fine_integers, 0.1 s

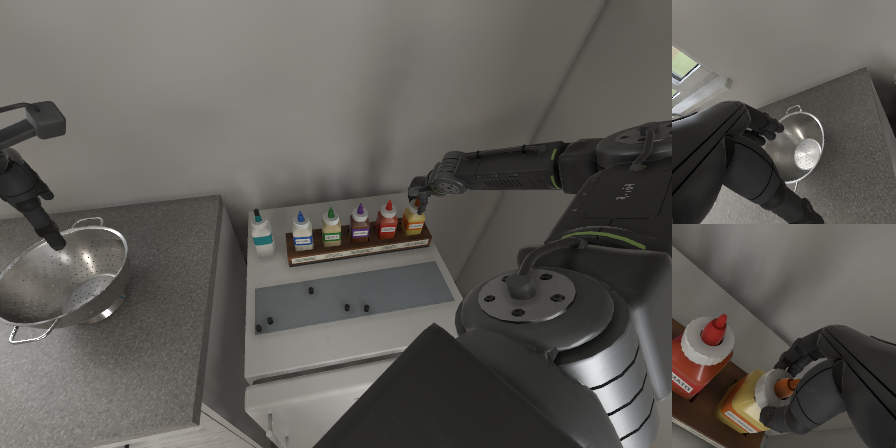R 405 -605 138, -1 1 -100, 84 -55 -1, 33, tips 11 15 104, 20 60 105, 6 61 105, -9 36 47, -18 35 43. L 510 31 448, 0 0 -100, -100 0 0, 81, tips 13 10 103, 18 -89 104, 3 -90 105, -11 -90 102, -24 -88 86. Base. Head -42 47. Camera 112 -56 692, 51 -45 -73, -67 -75 0
40460,-60540,13829,-27551,-14878,55,3283,1142,1540,10441,1976,6038,10481,554,6128,10517,-870,3605,4660,-1831,3489,4298,50965,3131,44768,-22227,22201,40,8060,1266,1033,10331,1773,-8901,10426,333,-8951,10525,-1054,-9011,10210,-2366,-8786,8575,0,0,0,-7278,8194

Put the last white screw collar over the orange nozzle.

40548,-60735,13714,-30610,-6944,37,1810,1463,3043,10143,1882,5373,10337,526,5217,10300,-903,3550,4696,-1785,3446,4342,51003,3133,44750,-22234,22209,51,8060,1266,1033,10331,1773,-8901,10426,333,-8951,10525,-1054,-9011,10210,-2366,-8786,8575,10,-1,0,-7263,8176
